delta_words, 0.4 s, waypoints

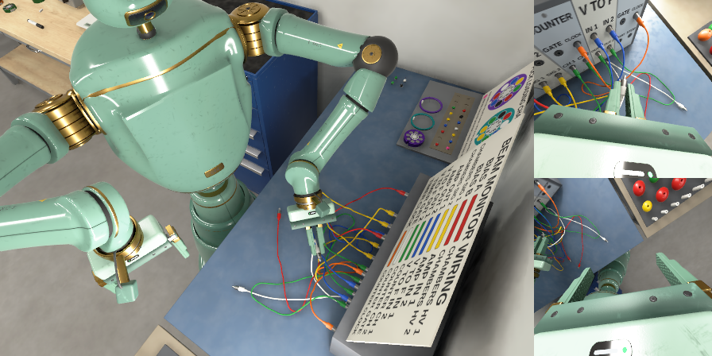R -273 588 216, 0 100 0, -83 0 -55, 110. L 33 841 345, 11 75 -65, -99 1 -16, 10. Base. Camera 993, -9 82 56, 99 11 0

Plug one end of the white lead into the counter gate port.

R right 0 L right 34 up 3 away 3 tipnear 1 ccw 18 close 10
